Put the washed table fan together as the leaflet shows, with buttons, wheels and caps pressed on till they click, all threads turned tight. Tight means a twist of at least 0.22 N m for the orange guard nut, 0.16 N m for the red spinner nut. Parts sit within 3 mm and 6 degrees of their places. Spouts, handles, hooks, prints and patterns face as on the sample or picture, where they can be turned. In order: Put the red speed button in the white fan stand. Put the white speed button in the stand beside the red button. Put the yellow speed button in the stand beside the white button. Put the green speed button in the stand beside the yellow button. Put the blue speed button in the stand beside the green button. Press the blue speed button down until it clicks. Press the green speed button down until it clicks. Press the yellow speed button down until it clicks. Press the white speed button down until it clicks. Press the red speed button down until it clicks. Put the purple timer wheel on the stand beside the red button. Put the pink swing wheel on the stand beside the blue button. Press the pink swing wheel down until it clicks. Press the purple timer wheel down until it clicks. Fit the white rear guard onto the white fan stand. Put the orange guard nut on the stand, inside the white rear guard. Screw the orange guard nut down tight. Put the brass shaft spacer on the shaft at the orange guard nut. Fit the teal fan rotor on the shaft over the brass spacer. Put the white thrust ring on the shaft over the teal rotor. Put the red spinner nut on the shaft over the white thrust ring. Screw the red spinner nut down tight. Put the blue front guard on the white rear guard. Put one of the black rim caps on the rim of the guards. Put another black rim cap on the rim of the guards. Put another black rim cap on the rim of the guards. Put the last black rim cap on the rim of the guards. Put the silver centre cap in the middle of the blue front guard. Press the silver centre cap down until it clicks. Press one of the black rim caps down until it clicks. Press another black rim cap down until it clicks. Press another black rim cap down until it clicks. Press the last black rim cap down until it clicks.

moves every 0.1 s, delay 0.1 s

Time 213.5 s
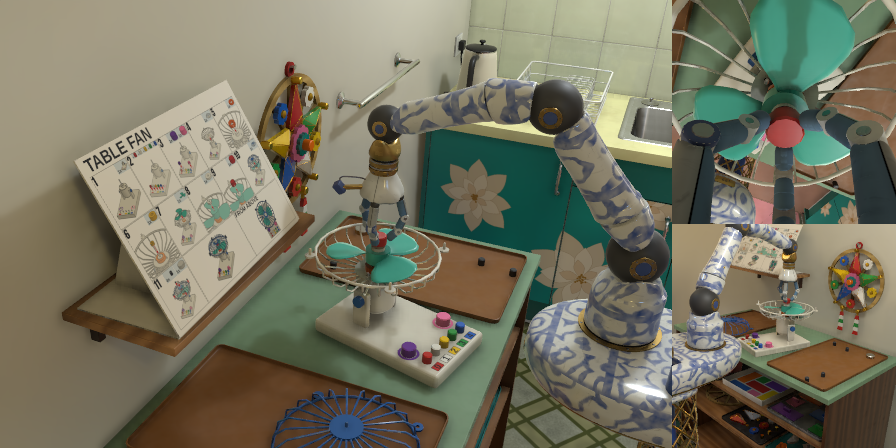C528 R533687592499600500539501592031t500478646i521512646m480512646e604603560

hold
R500500500t500507497i490494496m510495496
Rt500502499i497498499m503498499
Rt500499500i501500500m499500500
Rt500499500i501501500m499501500
Rt500498500i501501500m499501500
Rt500498500i502501500m498501500
Rt500497500i503502500m497502500
Rt500497500i502501500
Rm498501500
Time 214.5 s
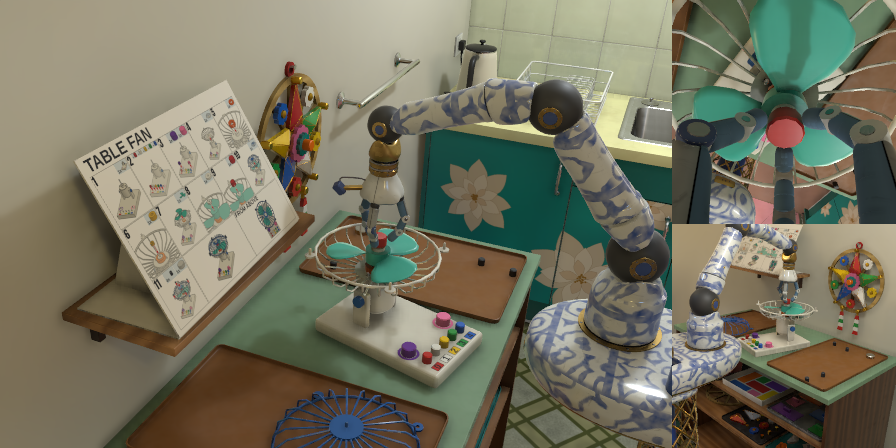C528 R533687592499600500539501592038t500474646i524514646m477513646e604603560

Rt500498500
hold
Rm499500500
R500500500500499500500
R499501501500492499500
R499502501500483499500i501500500
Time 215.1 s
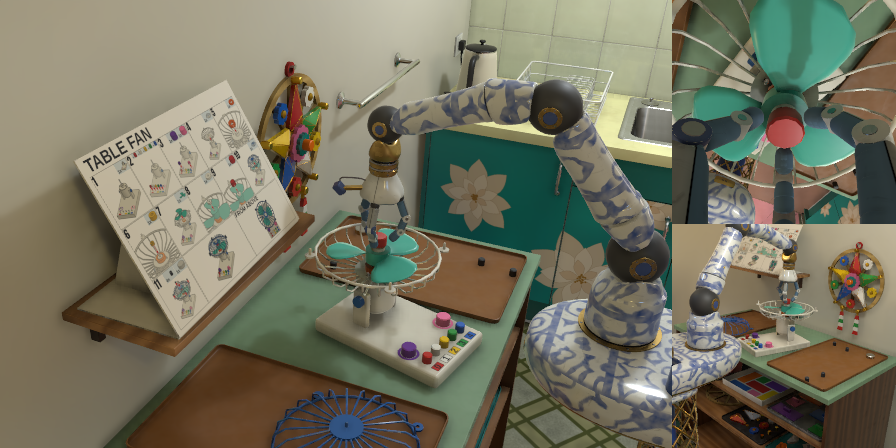C528 R533687592499600500538501592042t500471646i525515646m475514647e604603560

R500502500500467500500
R501501500500454500500
R500500500500449500500
R499500500500447500500
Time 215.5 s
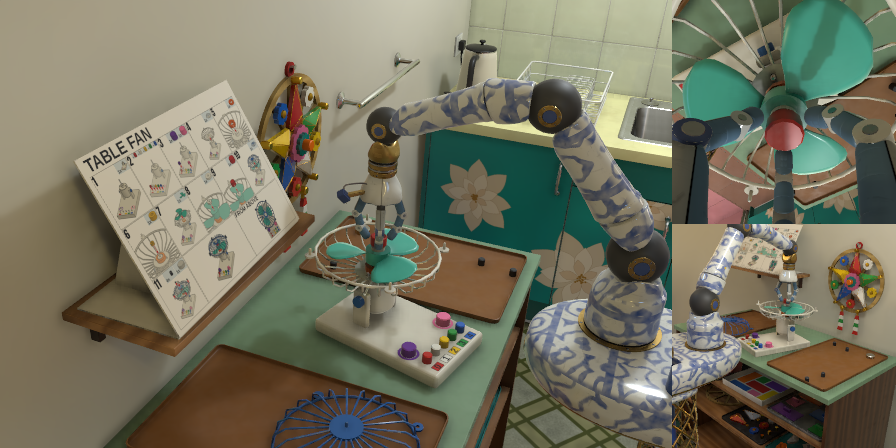C528 R532688592500600500494500600043t500471646i526515646m474514647e605603563

R500500500500446500500
R501500500500447500500
R500500500500447500500
R500499500500446500500
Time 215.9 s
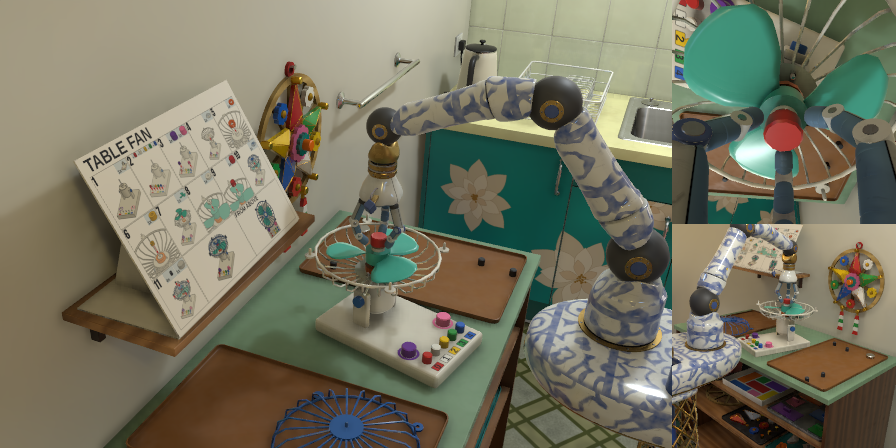C528 R532688592500600500425500566043t500471646i526515646m474514647e606603566

R500499500500447500500
R500500500500448500500
R500500500500447499500
R500500500500447499500
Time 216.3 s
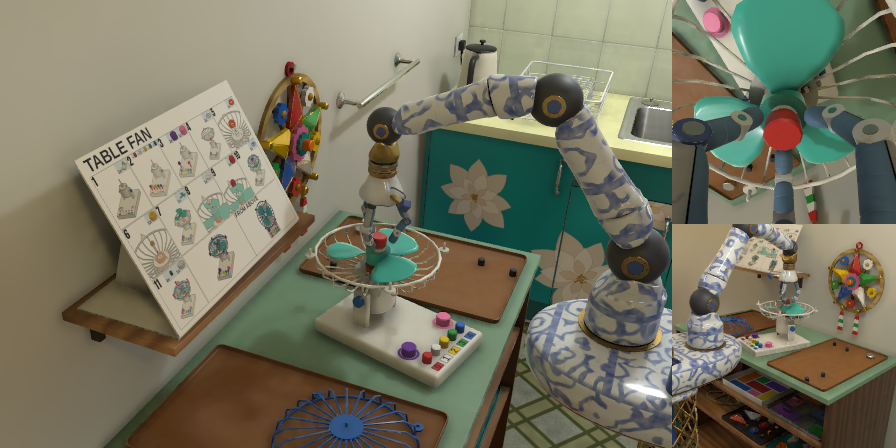C528 R532688592500600500400500493043t500471646i526515646m474514647e607603570

R500500500500446500500
R500500500500446500500
R500500500500446500500
R500500500500447500500
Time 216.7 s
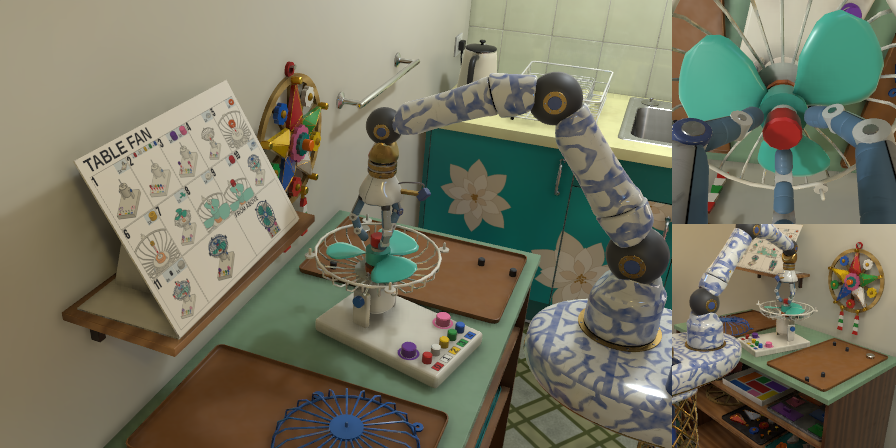C528 R532688592500600500435500424043t500471646i526515646m474514647e608604574

R501500500500447500500
R501500500500446500500
R500500500500447500500
R500499500500447500500
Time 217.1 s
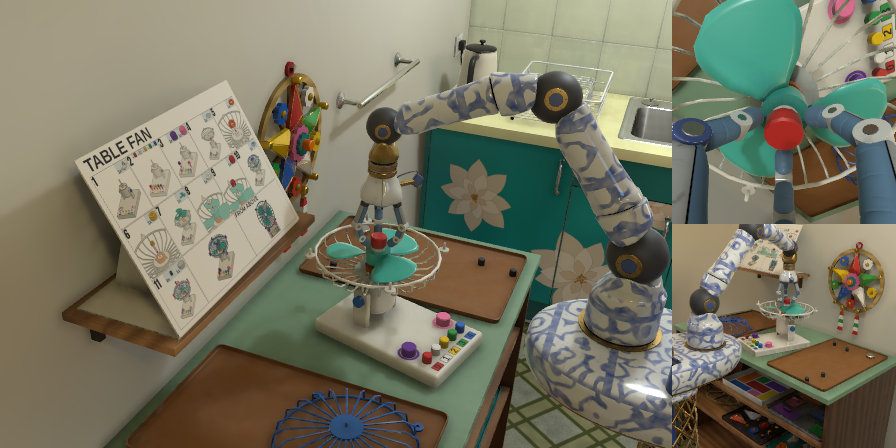C528 R532688592500600500509500400043t500471646i526515646m474514647e610604578

R500499500500446500500
R500500500500450500500
R500500500500469500500
R500500500500489500500
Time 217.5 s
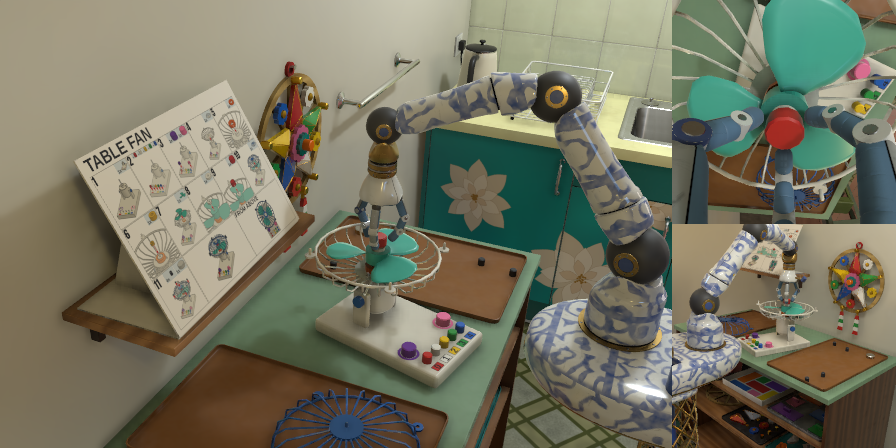C528 R532688593500600500576500435043t500471646i526515646m474514647e611606583

hold
hold
R501500501500502500500t500502500i498499500m502499500
R501499501500508500500t500504500i496498500m504498500
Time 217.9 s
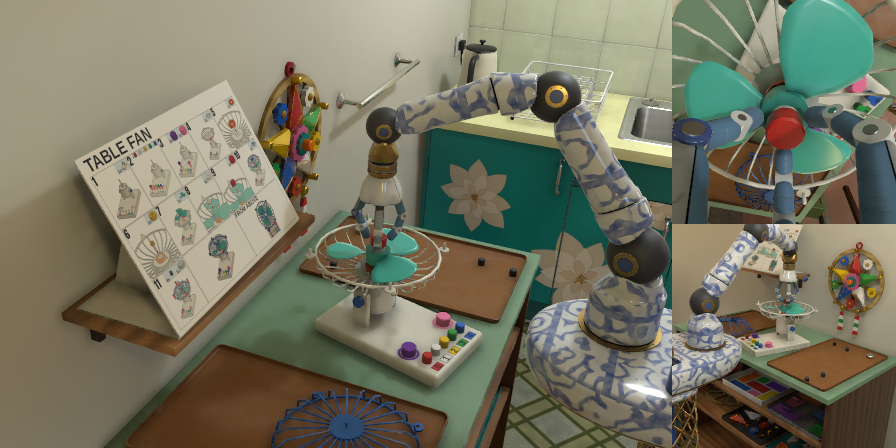C528 R532688593500600500582500443043t500471646i526515646m474514647e611606583

R501499500500526500500t500504500i496498500m504498500
R500500500500544500500t500504500i496498500m504498500
R500500500500552500500t500504500i496498500m504498500
R500499500500555500500t500499500i496498500m500499500
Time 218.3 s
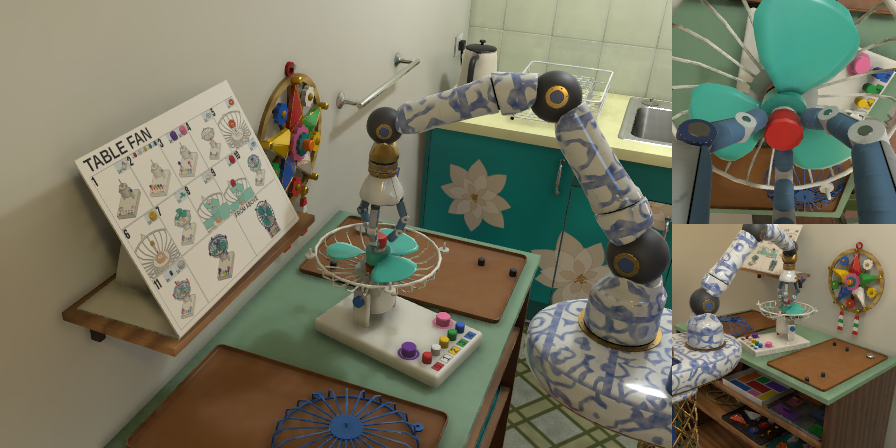C528 R533688593500600500557500418035t500475646i522513647m478513647e610605581

R500499500500555500500t500502500i497499499m503498499
R500500500500555500500t500507497i491496496m509494496
R500500500500554500500t500513495i485492492m516490492
R500499500500555500500t500513494i483491491m517490491
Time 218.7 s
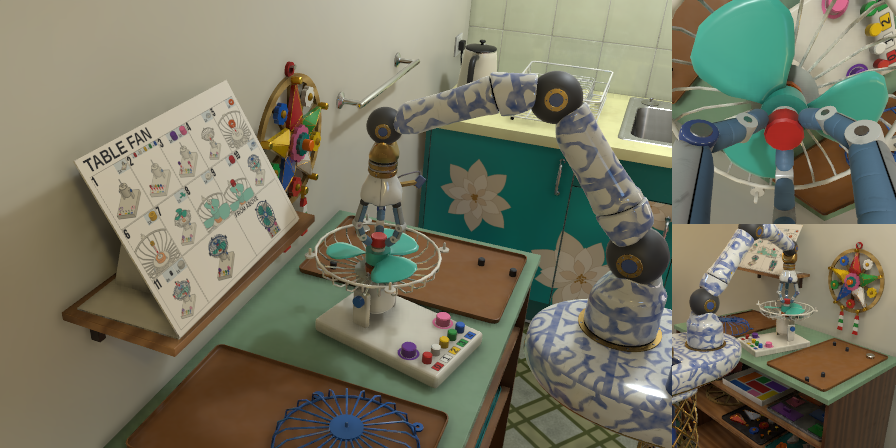C528 R533688593500600500480500402032t500476647i521511647m479513647e609604577

R500499500500555500500t500512495i483492492m516490492
R500498500500554500500i483493492
R500498500500555500500
R500498500500555500500m515489492
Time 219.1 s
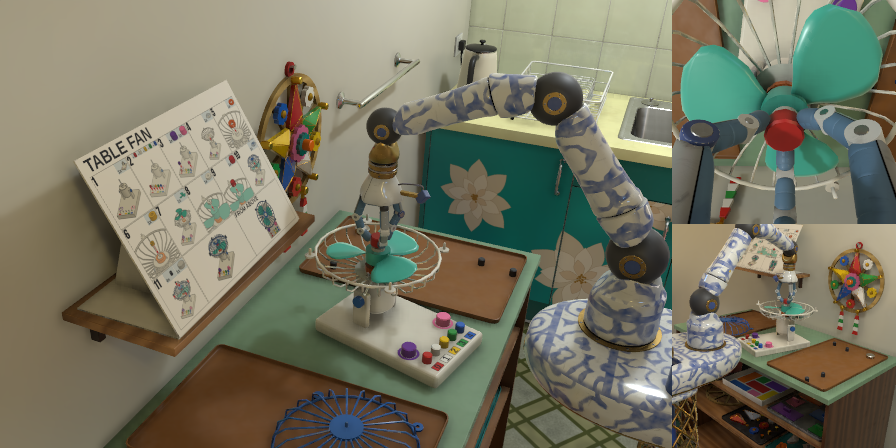C528 R533688593500600500415500448030t500477646i521510646m481513646e608603572

R500498500500555500500
R500498500500554500500
R500498501501554500500
R500498501501555500500
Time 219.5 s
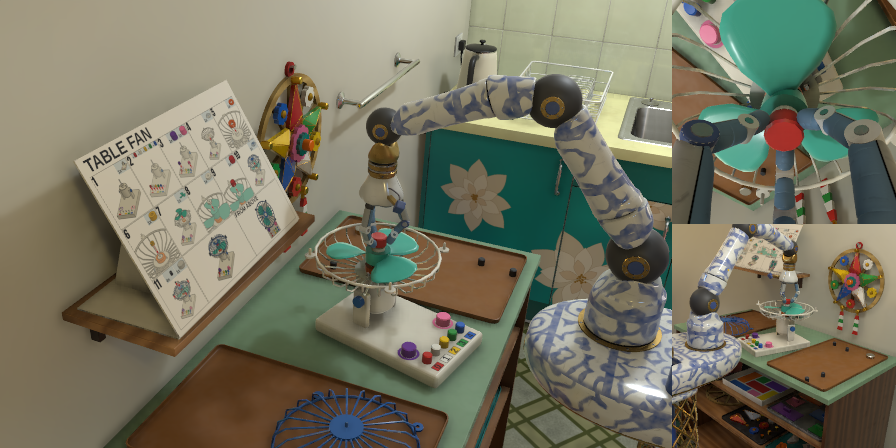C528 R533688593500600500403500526030t500477646i520510646m481512646e607603569

R500498501500555501500
R501498501500555501500i483495492
R501498500500555500500
R500498500500555500500
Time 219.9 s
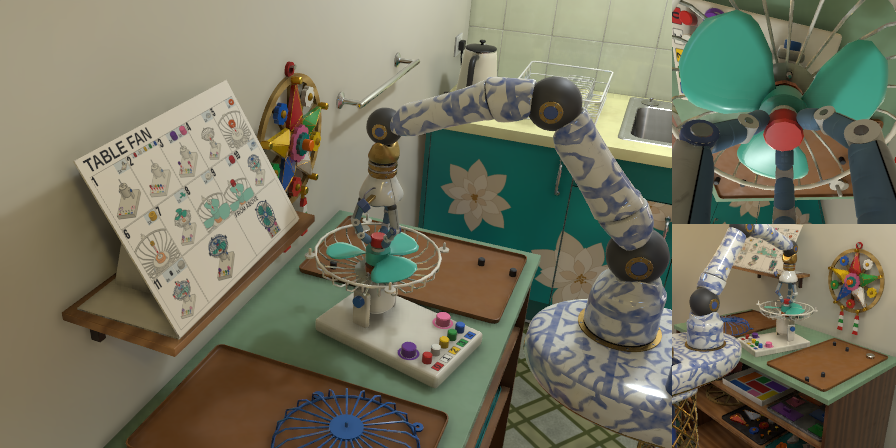C528 R533689593500600500452500588030t500477646i521510646m481512646e605603565

R500498501500555500500
R501498501501555500500
R501498500501555500500
R501497500500555501500
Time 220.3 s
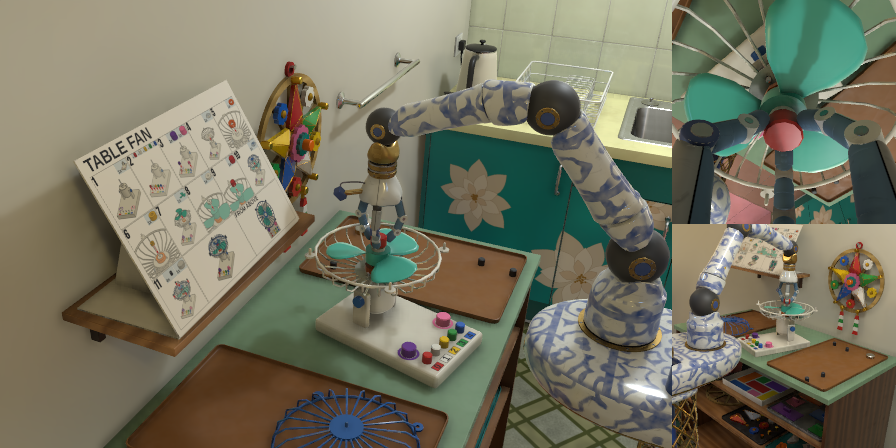C528 R532689593500600500531500595030t500477646i520510646m480512646e604604561

R501497501500555501500
R501497501500554500500
R501497500500555500500
R501498500501552500500
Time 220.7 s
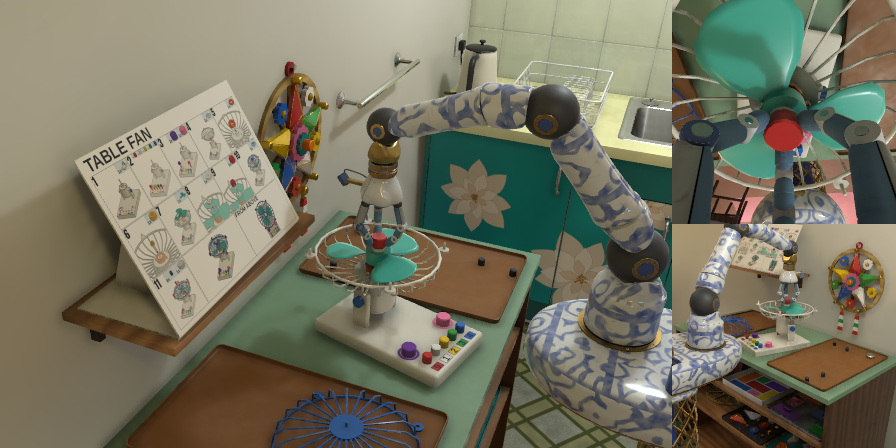C528 R532689593500600499590500543030t500477646i520511646m480512646e602604557

R501498500501533500500
R500497500i485493493m516491492
hold
hold
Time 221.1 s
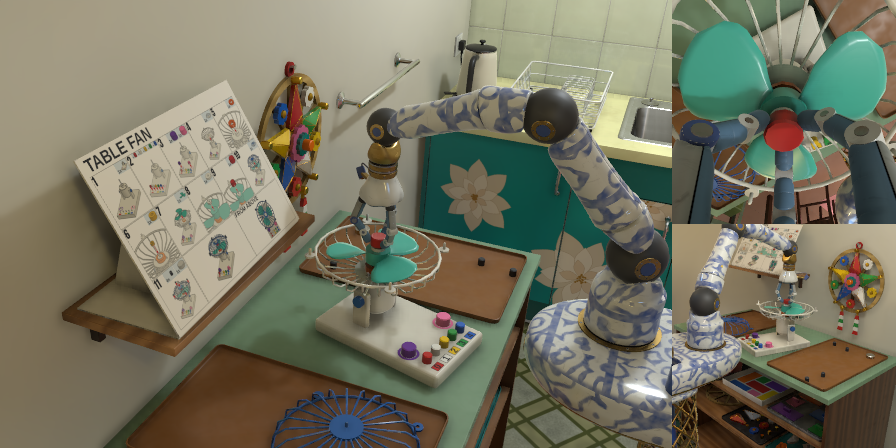C528 R532689593500600500600500495030t500477646i520511646m480512646e601605554

R501498500500498500500t500509496i488495495m513493494
R501498500500496500500t500503499i496498499m504497499
R501498500500495500500t500499500i501500500m499500500
R501499500500492500500t500499500i501500500m499501500
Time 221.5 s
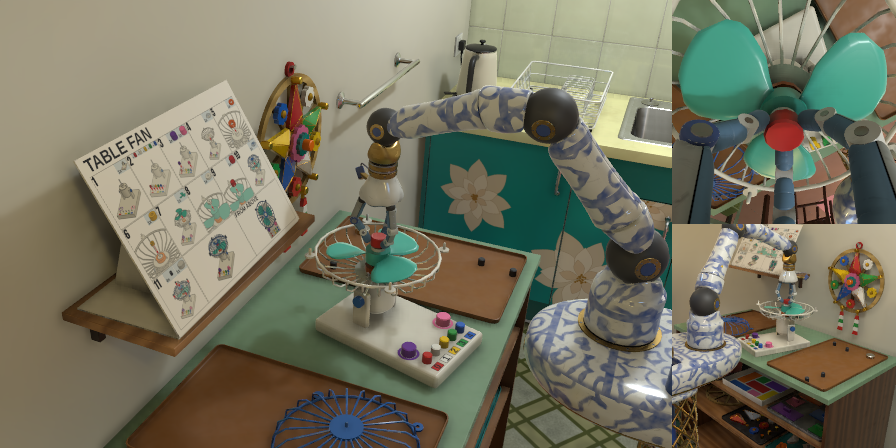C528 R532689593500600500600500498031t500477646i520511646m479512647e601605554

R500499500500475499500t500499499i501501499m499501499
R500500500500456499500t500498499i502501499m499502499
R500500500500447500500t500497500i503502500m498502500
R501500500500446500500
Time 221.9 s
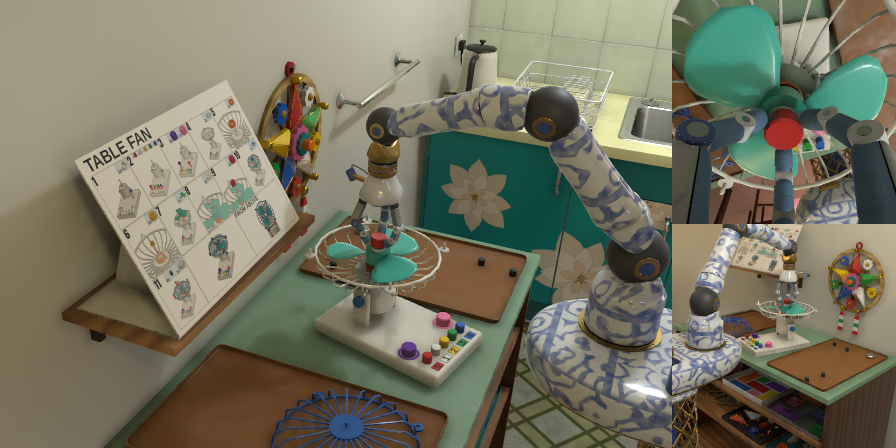C528 R532688593500600500594500533036t500474646i522512646m477513646e602604556

R500500500500446500500i502501500m498501500
R500500500500446500500t500499500i502501500
R500499500500445499500
R500499500500445499500t500499500
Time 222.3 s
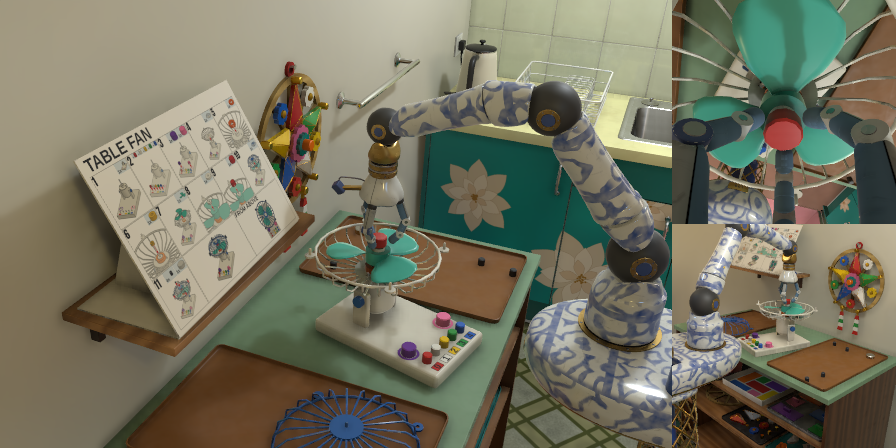C528 R533688593500600500542500591041t500472646i524514646m475515646e604603560

R500500500499445500500
R500500500499445500500
R500500500500445500500
R500500500500446500500
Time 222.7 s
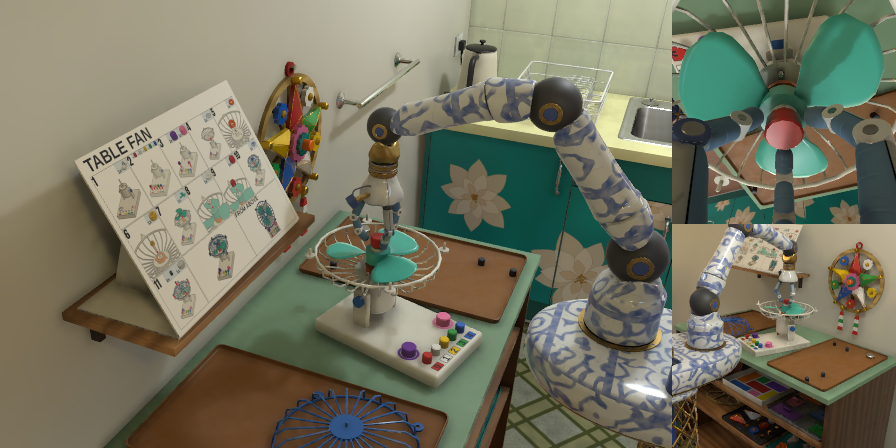C528 R533688593500600500462500593043t500471646i525514646m475515646e605603564

R500500500500446500500
R500500500500446499500
R500500500500445499500
R500499500500446500500
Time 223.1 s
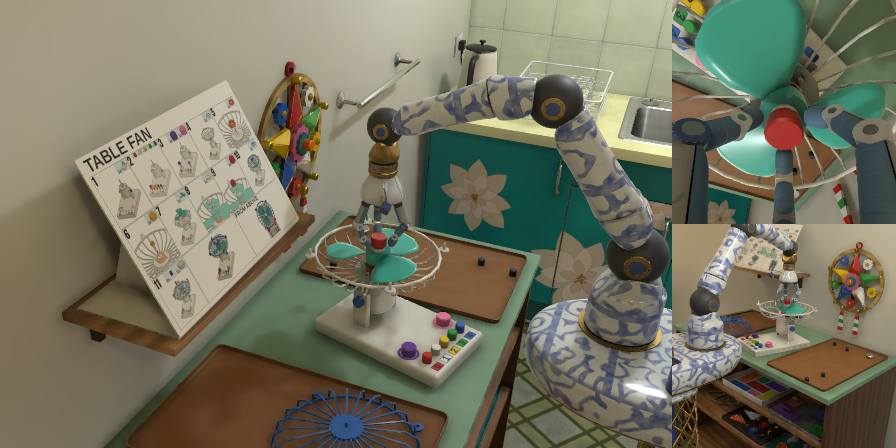C528 R533688593500600500407500537043t500471646i525514646m475515646e607603568

R500499500500446500500
R500500500500446500500
R500500500500446500500
R500500500500446500500
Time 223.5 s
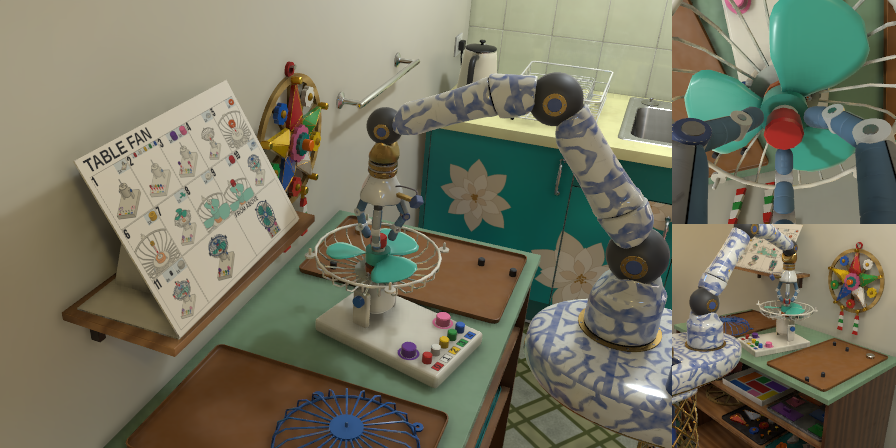C528 R532688593500600500409500458043t500471646i525514646m475515646e608603572

R500500500500445499500
R500500500500446499500
R500500500500446500500
R501500500500445500500
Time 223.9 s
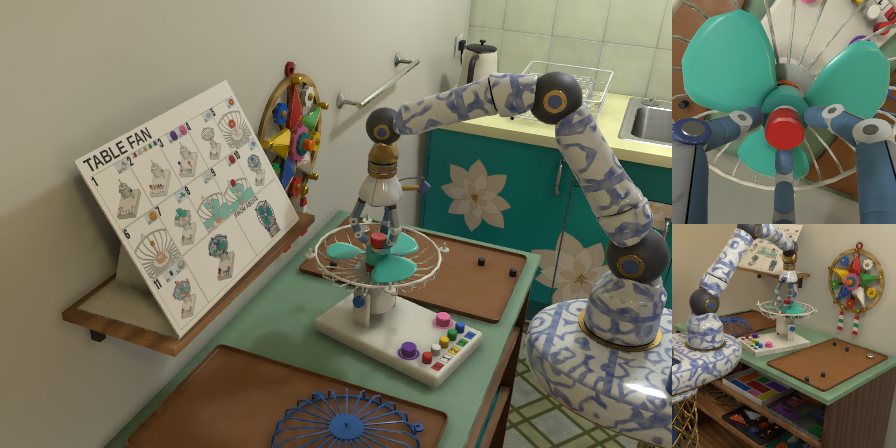C528 R532688593500600500467500406043t500471646i525514646m475515646e609604576

R501500500500445500500
R500500500500446500500
R500500500500445500500
R500499500500449500500
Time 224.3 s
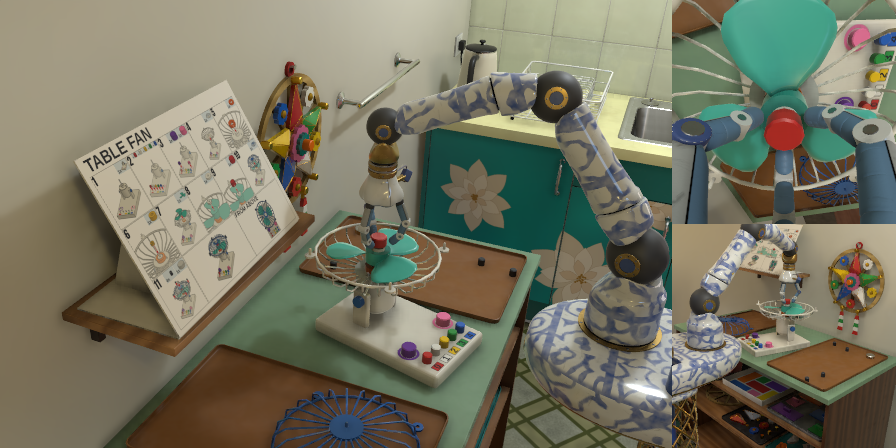C528 R533688593500600500546500411043t500471646i525514646m475515646e610605580

R500499500500468500500
hold
hold
hold
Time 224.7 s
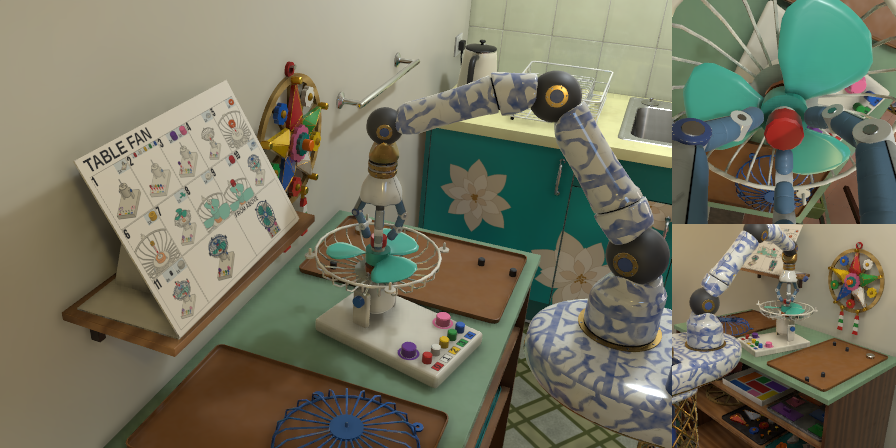C528 R533688593500600500582500443043t500471646i525514646m475515646e611606583

R500500500500502500500t500505500i496498500m504498500
R500500500500507500500t500509500i492496500
R500500500500525500500t500504500i496498500m504498500
R500500500500544500500t500501500i496498500m504498500
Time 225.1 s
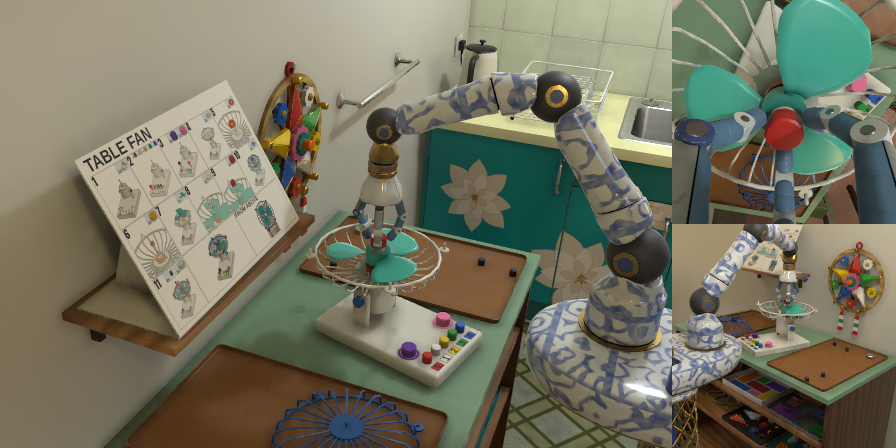C528 R533688593500600500579500439035t500475646i522513646m477513646e611606583

R500499500500554500500t500502499i497499499m502498499
R500499500500555500500t500508497i490496496m508494496
R500499500500555500500t500513495i484492493m513491493
R500499500500555500500t500513494i483491491m515490492
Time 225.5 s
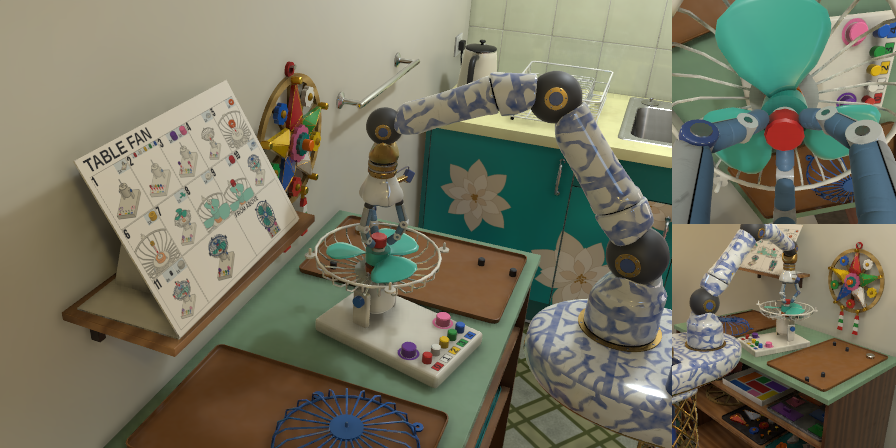C528 R533688593500600500520500402032t500477646i521511647m479513646e610604579

R500499500500554500500t500513495m514490493
R500498500500555500500t500512495
R500498500500555500500m513489493
R500498500500555500500i483492492
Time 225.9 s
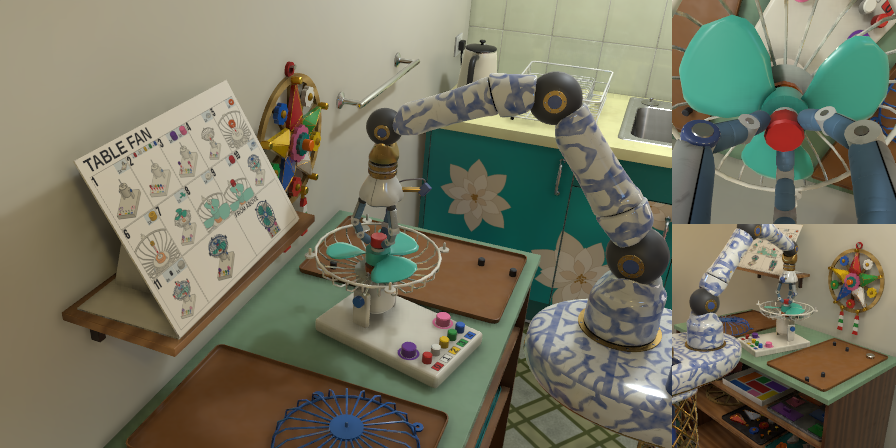C528 R533689593500600500443500418030t500478646i520511646m480513646e608604575

R500498500501555500500
R500498501501555500500
R500498501500554501500
R500498501500554501500
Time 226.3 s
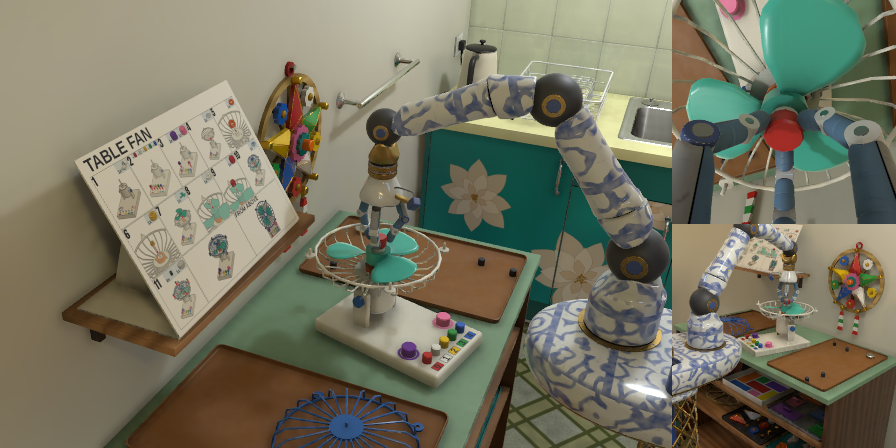C528 R533689593500600500401500486030t500477646i520511646m480512646e607603570

R500498501500555500500
R500498501500555500500
R500498501500555500500
R501498501500555500500
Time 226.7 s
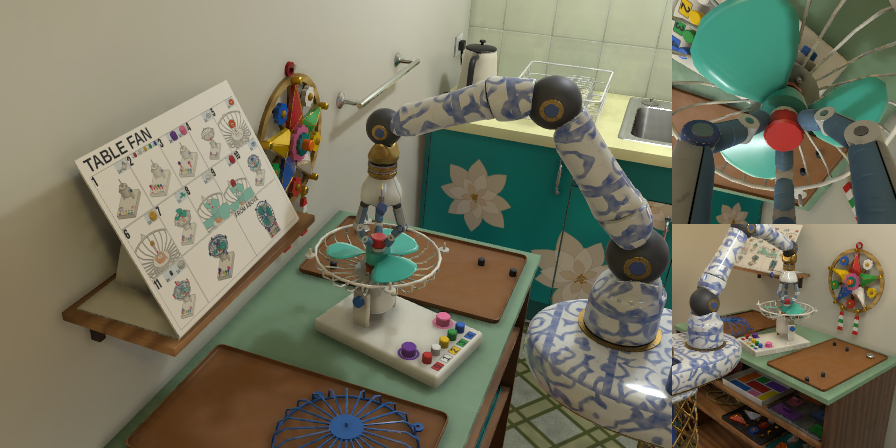C528 R532689592500600500421500562030t500477646i520511646m480512646e606603566

R501498501500555500500
R501498501501555500500
R501498501501555500500
R501498501500555501500
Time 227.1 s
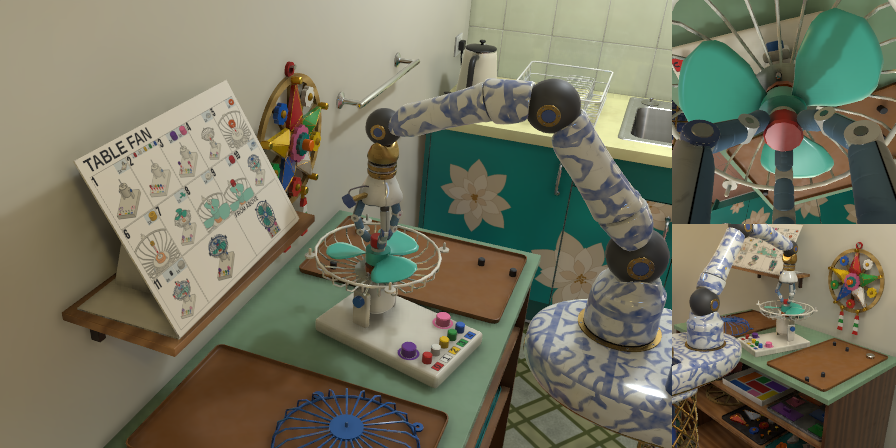C528 R532689593500600500491500600030t500477646i520511646m480512646e604603563

R501498500500555501500
R501498500500555500500
R501498500500555500500
R501498500501555500500
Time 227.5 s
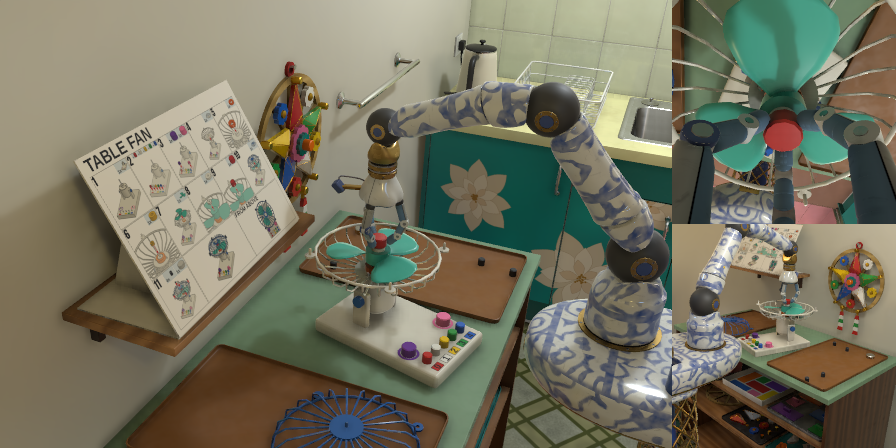C528 R532689593500600499566500575030t500477646i519511646m479512646e603604559

R501498500501554500500e498501493
R501498500500551500500
R501497500500533500500
hold
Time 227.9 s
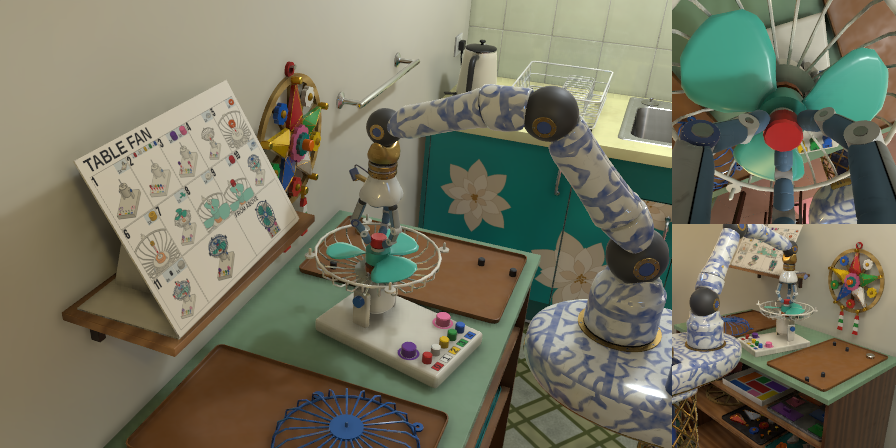C528 R533689593500600500600500505030t500477646i519511646m479511646e602605556

Rt500511496i487494494m512492495
Rt500509497i490496496m509494496
hold
Ri490495495
Rt500510496
R501497499
hold
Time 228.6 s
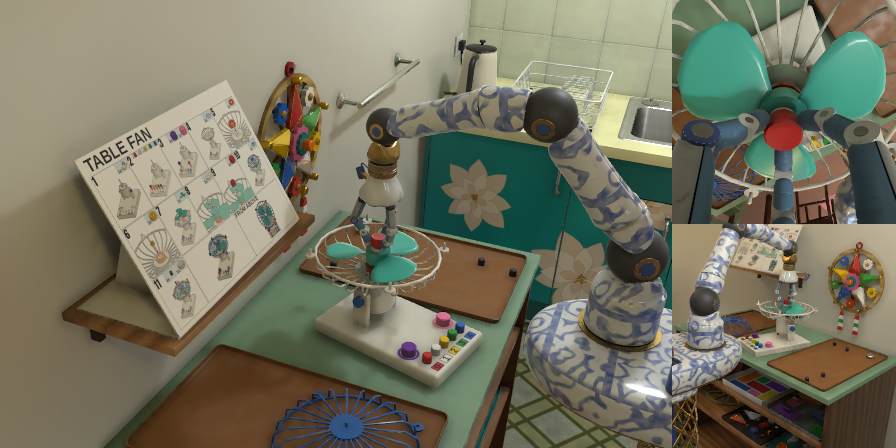C528 R533689593500600500600500495031t500477647i520511646m479512646e601605555

Ri489494495m511493495
R501497500t500512495i487493494m512492494
Rt500513494i485492492m514491493
Rt500507497i492496496m508495496
R501497499500498500500t500501500i499500500m501500500
R501498499500496500500t500499500i501501500m499500500
R501498500500495500500t500499500i501501500m499501500
R501499500500486500500t500498500i502501500m498501500
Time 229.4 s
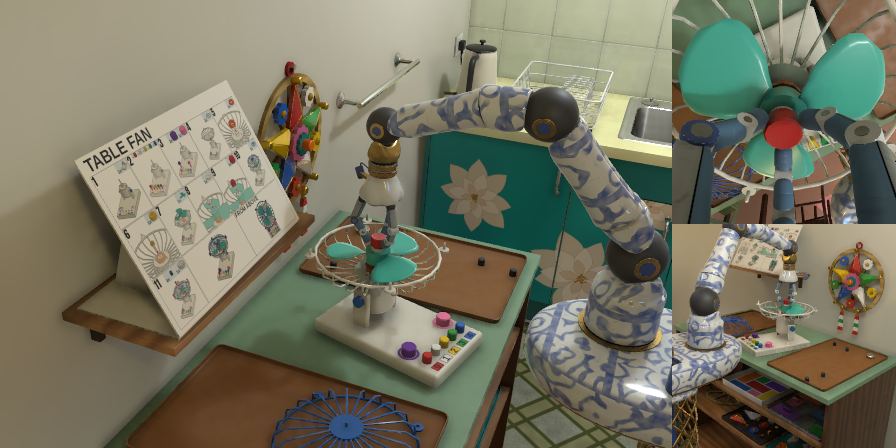C528 R533688593500600500600500499034t500475647i521512647m478512647e601605555

R500500500500466500500t500498500i502501500m498502500
R500500500500451500500t500496500i503502500m497502500
R500500500500446500500i503502500m498501500
R500500500500446500500m499501500
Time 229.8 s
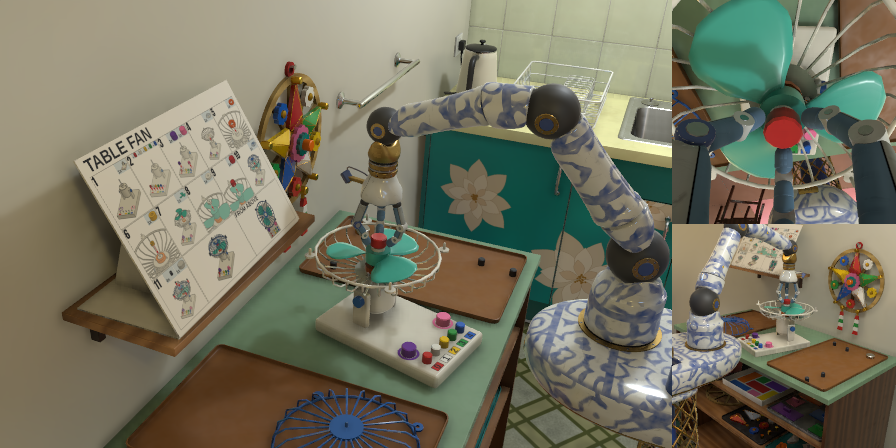C528 R533688593500600500587500550040t500471647i524513647m475514647e603604557

R500500500500446500500t500500499
R500499500500446499500
R500499500500446499500
R500500500499445500500
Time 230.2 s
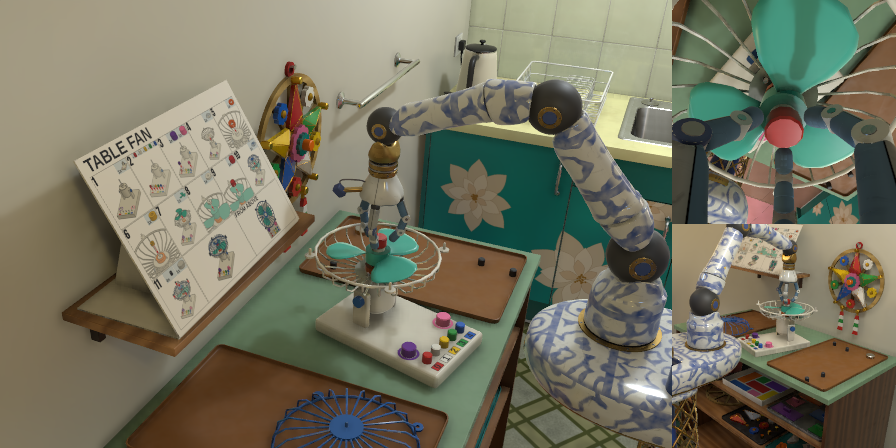C528 R533688593500600500524499597043t500471646i525514647m475514647e604603561

R501500500499446500500
R500500500500445500500
R500500500500446500500
R500500500500446500500
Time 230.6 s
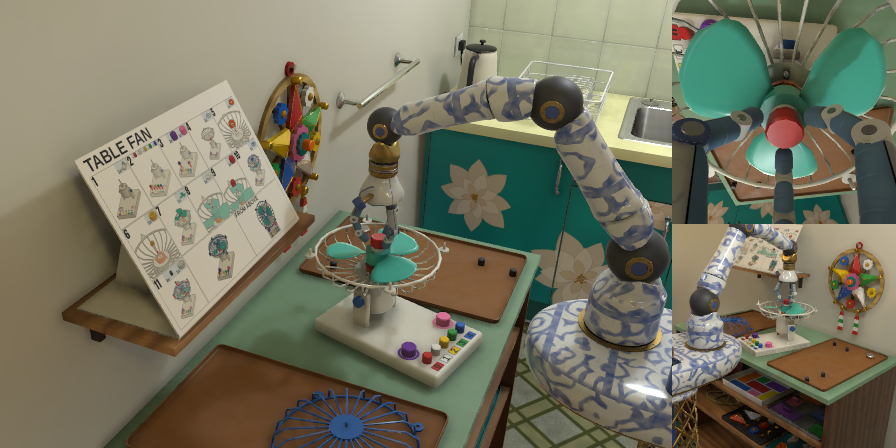C528 R533688593500600500446500584043t500471646i525514647m475514647e606603565

R500499500500446500500
R500499500500446500500
R500500500500445499500
R500500500500446499500
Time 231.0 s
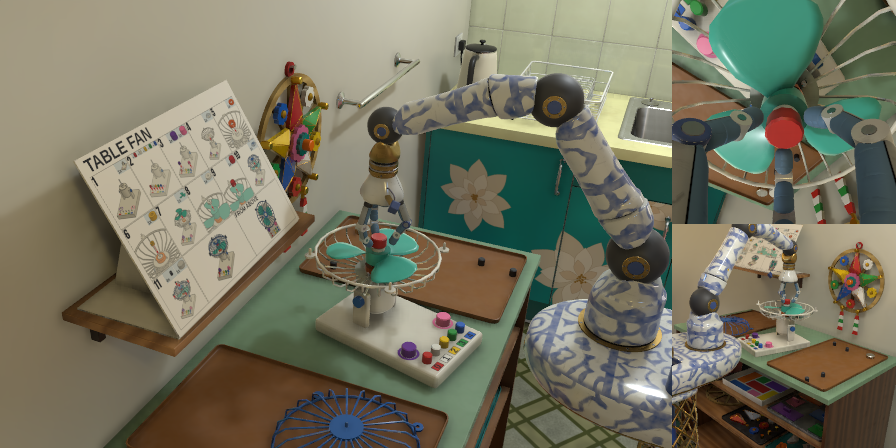C528 R533688593500600500402500520043t500471646i525515647m475514647e607603569

R500500500500445500500
R500500500500445500500
R500500500500446500500
R500500500500447500500
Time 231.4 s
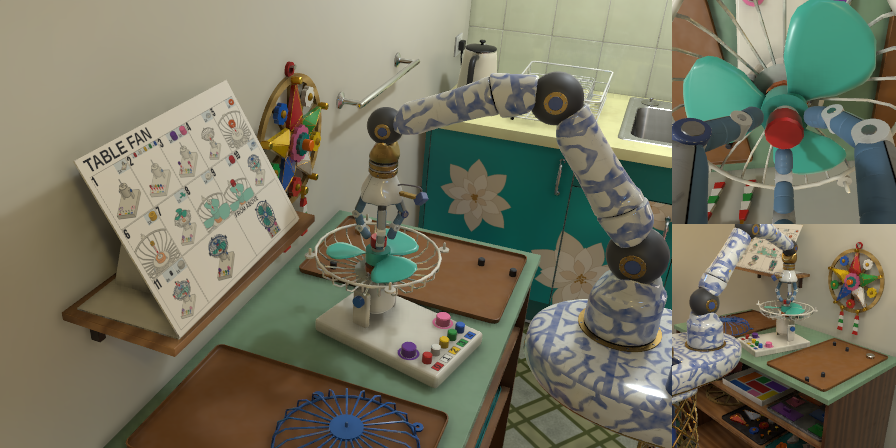C528 R533688593500600500418500443043t500471646i525515647m475514647e608603573

R501500500500445500500
R500500500500445500500
R500500500500446500500
R500499500500446500500
